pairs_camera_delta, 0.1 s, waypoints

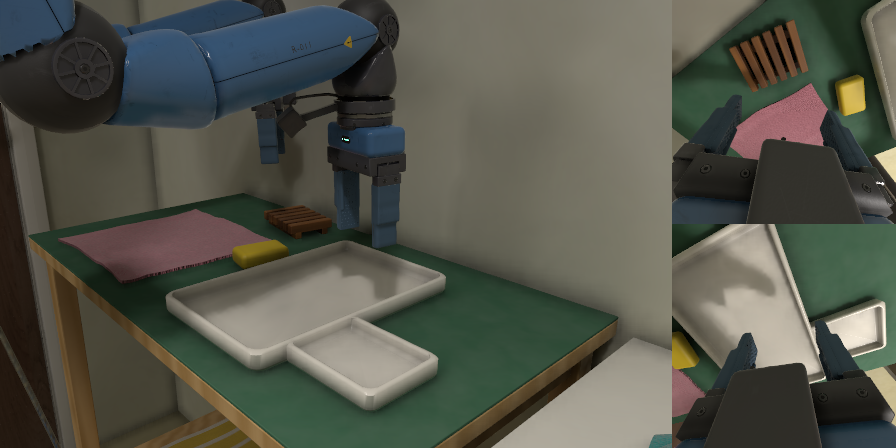R 35 3 695, 2 95 30, 49 25 -83, 70. L -107 -124 989, 5 96 27, -1 27 -96, 94. Base. Camera 322, 0 -95 -30

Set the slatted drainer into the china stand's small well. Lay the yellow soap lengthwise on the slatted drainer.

R: position x=-66 y=-7 z=+76 rotation rx=-0.2 ry=+0.1 rz=+1.1 | L: position x=+10 y=+18 z=+14 rotation rx=-0.2 ry=+17.4 rz=+3.4 | base forward=+0 left=+0 turn_left=+0.0
